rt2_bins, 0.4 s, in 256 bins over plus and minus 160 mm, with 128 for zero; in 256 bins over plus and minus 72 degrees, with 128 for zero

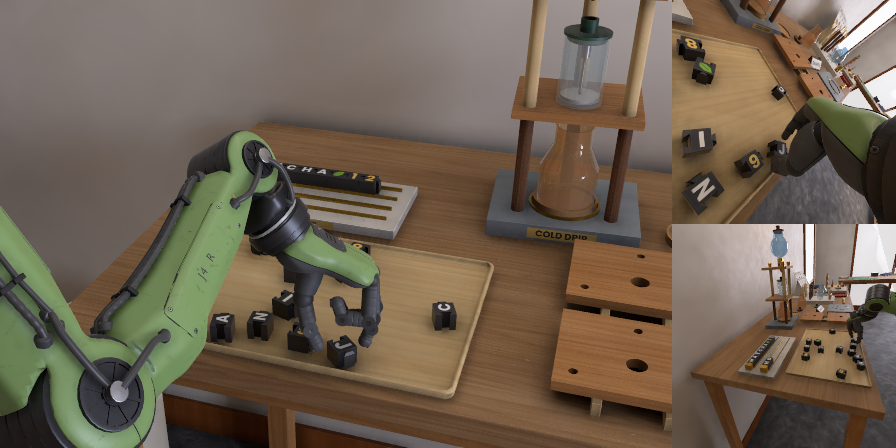R 413 -405 34, -13 -10 -99, 62 -78 0, 22, tips 15 21 125, 16 73 126, 6 44 74, -10 40 66. Base. Camera -246 -778 596, 76 44 -49, 50 -87 0

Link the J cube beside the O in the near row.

0 128 128 122 127 127 130 223 128 134 128 128 122 128 128 128 128 128 128 128 128 128 128
